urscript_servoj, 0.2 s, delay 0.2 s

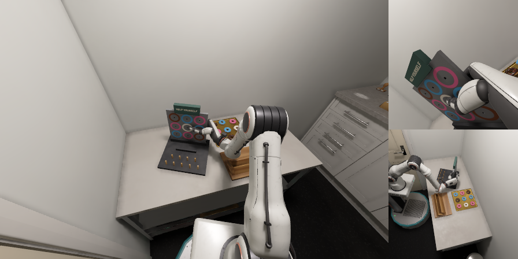R joints -2 47 111 102 91 -109, 676 272 178, 4 100 -8, 99 -3 13, 5, tips 21 50 176, 27 77 179, 6 76 177, -18 74 173, -39 74 156. Torso joints 529. Base. Head 8 45. Camera 23 168 799, 71 10 -70, 13 -99 0
servoj([-0.0386, 0.8219, 1.9386, 1.7862, 1.5960, -1.9018])
rq_move(245)
set_thumb([0.021, 0.050, 0.176])
set_index([0.027, 0.077, 0.179])
set_middle([0.006, 0.076, 0.177])
set_ring([-0.018, 0.074, 0.173])
set_little([-0.039, 0.074, 0.156])
set_torso([0.529])
set_base([0.000, 0.000, 0.0000])
set_head([0.1346, 0.7771])

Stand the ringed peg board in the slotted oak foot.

servoj([-0.0415, 0.7373, 1.9741, 1.7934, 1.5811, -1.8339])
rq_move(255)
set_thumb([0.026, 0.086, 0.161])
set_index([0.028, 0.055, 0.169])
set_middle([0.006, 0.067, 0.173])
set_ring([-0.017, 0.068, 0.170])
